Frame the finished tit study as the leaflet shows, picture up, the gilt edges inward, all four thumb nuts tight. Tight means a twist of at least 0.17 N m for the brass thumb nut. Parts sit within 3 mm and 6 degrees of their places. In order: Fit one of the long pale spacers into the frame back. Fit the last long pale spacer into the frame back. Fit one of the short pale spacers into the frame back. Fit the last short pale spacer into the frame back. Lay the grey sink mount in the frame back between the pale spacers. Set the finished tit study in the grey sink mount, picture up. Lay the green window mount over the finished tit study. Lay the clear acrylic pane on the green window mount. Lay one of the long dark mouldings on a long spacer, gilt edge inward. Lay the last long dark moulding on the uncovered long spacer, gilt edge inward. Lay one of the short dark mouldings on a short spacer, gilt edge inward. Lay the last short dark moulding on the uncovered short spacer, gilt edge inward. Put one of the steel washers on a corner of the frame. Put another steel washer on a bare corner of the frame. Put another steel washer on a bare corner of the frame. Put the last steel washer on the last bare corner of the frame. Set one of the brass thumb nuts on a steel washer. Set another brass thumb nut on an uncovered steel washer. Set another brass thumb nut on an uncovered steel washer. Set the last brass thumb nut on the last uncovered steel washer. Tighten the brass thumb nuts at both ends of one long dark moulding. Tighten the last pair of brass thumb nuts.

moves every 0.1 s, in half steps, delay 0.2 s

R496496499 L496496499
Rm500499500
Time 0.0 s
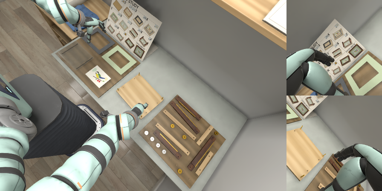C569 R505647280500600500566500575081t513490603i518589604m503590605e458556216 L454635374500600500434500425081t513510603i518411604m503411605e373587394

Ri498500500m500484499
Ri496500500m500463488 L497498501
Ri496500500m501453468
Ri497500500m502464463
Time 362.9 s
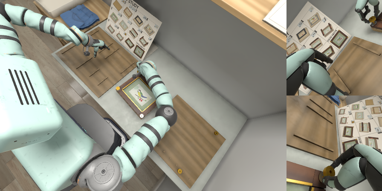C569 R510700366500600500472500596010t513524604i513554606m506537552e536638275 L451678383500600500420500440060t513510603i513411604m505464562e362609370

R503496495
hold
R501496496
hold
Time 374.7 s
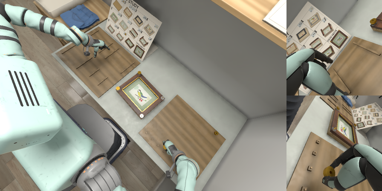C569 R545696251500600499460501592010t513523604i514554606m506538553e531636165 L451678383500600500420500439060t513510603i513411604m505464562e362609370

R435496587502474501500
R435496587503474499500
R435496587503476499500
R435496587502476501500
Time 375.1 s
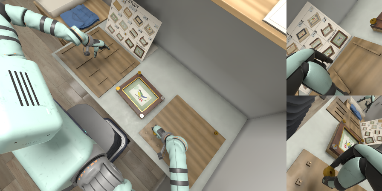C569 R531696270500600499444501583010t513523604i514554606m506538552e542645180 L451678383500600500420500439060t513510603i513411604m505464562e362609370

R438498583502476501500
R448514571502478501500
R459526555502484501500e497554570
R476518529503492499500
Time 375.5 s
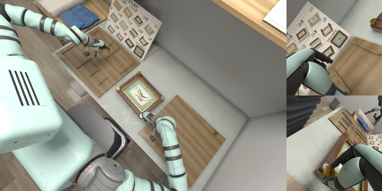C569 R518698289500600500429500570010t513523604i514554606m506538552e547657201 L451679383500600500420500439060t513510603i513411604m505464562e362609370

hold
hold
R499498497
hold
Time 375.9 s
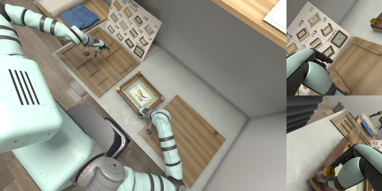C569 R516700291500600500428500569010t513523604i514554606m506538552e547661205 L451678383500600500420500440060t513510603i513411604m505464562e362609370

hold
hold
R501498498
hold
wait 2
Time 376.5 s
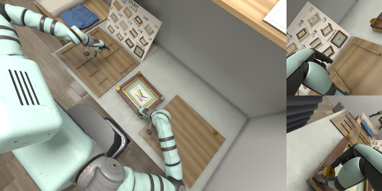C569 R516700291500600501428500569010t513523604i514554606m506538552e546662205 L451678383500600500420500440060t513510603i513411604m505464562e362609370

R498500499
R498502496
hold
hold
R498500499
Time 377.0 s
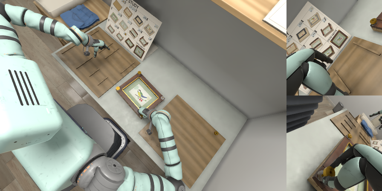C569 R516701291500600501428500569010t513523604i514554606m506538552e546662205 L451678383500600500420500440060t513510603i513411604m505464562e362609370

R498504499
R498504499
R499502497
R499500497
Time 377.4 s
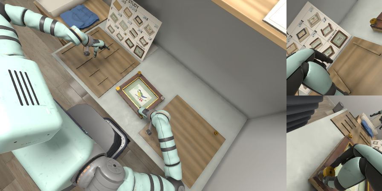C569 R516702291500600501428500569010t513523604i514554606m506538552e546662205 L451678383500600500420500440060t513510603i513411604m505464562e362609370

hold
hold
R500500500
R500504500
